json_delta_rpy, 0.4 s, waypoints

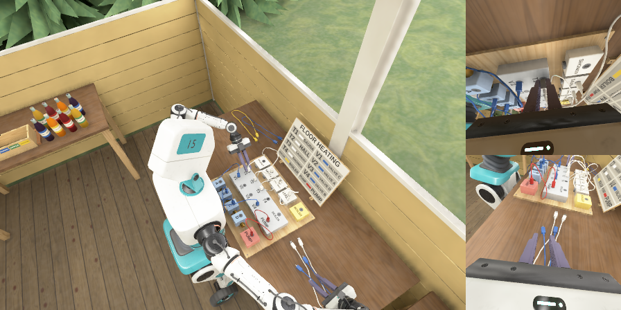R 372 -485 90, -9 76 -64, 99 13 1, 30. L 418 189 72, 0 -65 -76, 100 0 0, 15. Base. Camera 28 -599 1383, 22 56 -80, 88 -46 -8

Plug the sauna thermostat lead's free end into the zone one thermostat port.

{"right": {"position": {"x": 1.4, "y": 0.2, "z": -0.6}, "rotation": {"roll": 0.0, "pitch": 0.1, "yaw": 0.0}}, "left": {"position": {"x": 0.0, "y": -0.2, "z": -14.6}, "rotation": {"roll": 0.9, "pitch": 0.2, "yaw": 0.1}, "grip": 0.00}, "base": {"forward": 0.1, "left": -0.1, "turn_left": 0.0}}
